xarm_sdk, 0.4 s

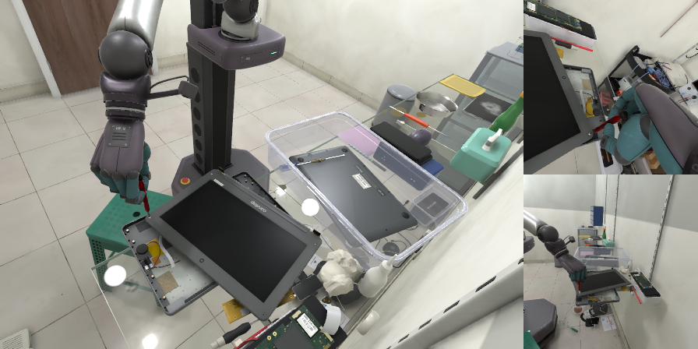R 509 -568 92, 8 0 -100, 76 -64 6, 1, tips 18 34 106, 19 55 108, 7 45 63, -11 44 56, -22 42 51. Camera 878 -664 503, -48 53 -70, 65 75 12
arm.set_servo_cartesian([509.2, -567.5, 91.7, 176.4, -2.7, 49.9])
arm.set_gripper_position(6)
arm.move_thumb(18.0, 34.4, 106.4)
arm.move_index(18.9, 54.8, 107.9)
arm.move_middle(6.7, 45.3, 63.0)
arm.move_ring(-10.6, 43.6, 56.0)
arm.move_little(-22.1, 42.2, 51.3)

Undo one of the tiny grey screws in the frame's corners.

arm.set_servo_cartesian([510.2, -568.1, 90.6, 176.4, -2.8, 68.6])
arm.set_gripper_position(0)
arm.move_thumb(18.3, 39.7, 104.0)
arm.move_index(19.8, 49.8, 105.4)
arm.move_middle(6.7, 45.4, 62.9)
arm.move_ring(-10.8, 43.7, 55.6)
arm.move_little(-21.7, 42.2, 51.4)
